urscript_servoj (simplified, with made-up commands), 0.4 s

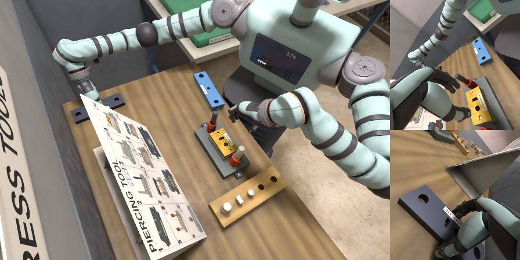R joints 45 56 -4 56 125 -115 -39, 543 -449 15, 0 0 -100, 35 94 0, 68, tips 12 -1 105, 20 79 105, 5 79 106. L joints 79 52 -44 120 128 -89 15, 378 34 182, 1 0 -100, 9 100 0, 41, tips 12 -13 105, 20 -66 105, 5 -66 106. Torso joints 213. Base. Camera 793 112 741, -47 -26 -85, -60 80 9
right: servoj([0.7924, 0.9784, -0.0634, 0.9861, 2.1792, -2.0151, -0.6733])
right: rq_move(40)
right: set_thumb([0.012, -0.001, 0.105])
right: set_index([0.020, 0.079, 0.105])
right: set_middle([0.005, 0.079, 0.106])
left: servoj([1.3858, 0.9039, -0.7622, 2.1017, 2.2321, -1.5532, 0.2665])
left: rq_move(126)
left: set_thumb([0.012, -0.013, 0.105])
left: set_index([0.020, -0.066, 0.105])
left: set_middle([0.005, -0.066, 0.106])
set_torso([0.213])
set_base([0.000, 0.000, 0.0000])

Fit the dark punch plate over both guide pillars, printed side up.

right: servoj([0.7918, 0.9787, -0.0631, 0.9877, 2.1785, -2.0142, -0.6724])
right: rq_move(70)
right: set_thumb([0.013, 0.004, 0.105])
right: set_index([0.020, 0.074, 0.105])
right: set_middle([0.005, 0.075, 0.106])
left: set_thumb([0.013, -0.012, 0.105])
set_base([0.000, 0.000, 0.0004])
